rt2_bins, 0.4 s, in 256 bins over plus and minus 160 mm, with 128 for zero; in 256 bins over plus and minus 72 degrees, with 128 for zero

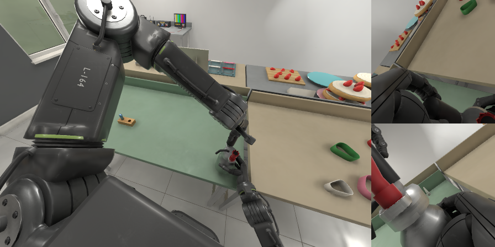R 421 -16 881, 33 92 -20, 94 -34 0, 66, tips 13 0 104, 18 78 105, 4 79 105, -10 80 102, -22 76 91. L 450 -5 1015, -1 1 -100, -91 41 1, 26, tips 13 -19 105, 20 -57 106, 5 -58 106, -8 -36 47, -18 -35 43. Base. Head 27 48. Camera 123 36 1395, 59 30 -75, 45 -89 0

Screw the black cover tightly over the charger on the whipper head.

0 128 128 128 128 128 128 93 128 128 128 128 128 128 128 128 128 128 128 128 128 128 128 128 127 129 128 128 63 219 128 129 128 128 127 128 128 128 128 128 129 131 128 129 131 128 128 128 128 128
